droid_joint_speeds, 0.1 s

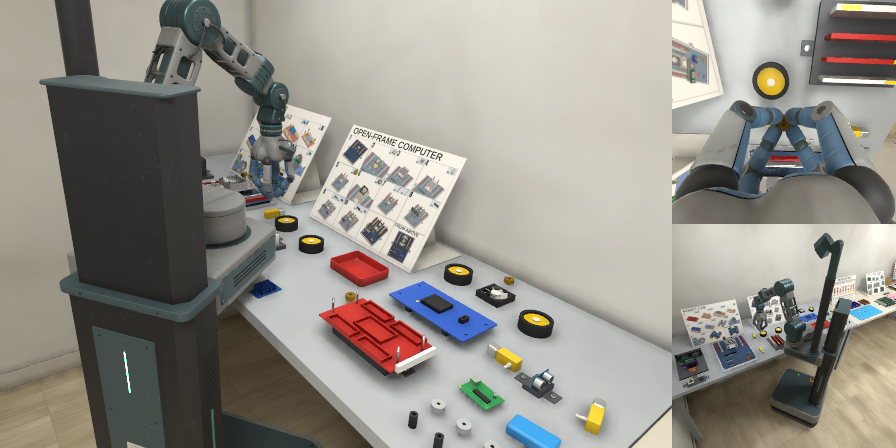R joints -78 98 19 114 0 46 -123, 429 40 102, 1 -1 -100, -21 98 -1, 14, tips 0 -16 156, 16 0 156, 0 17 156, -18 0 156. Torso joints 585. Base. Camera -762 -521 558, 88 27 -39, 32 -95 5

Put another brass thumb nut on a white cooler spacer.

[-0.09, -0.56, 0.15, -0.23, -0.05, 0.08, -0.65, 1.00, 0.000, 0.000, 0.000, 0.000, 0.000, 0.000, 0.000, 0.000, 0.000, 0.000, 0.000, 0.000, 0.000, 0.000, 0.000, 0.00]
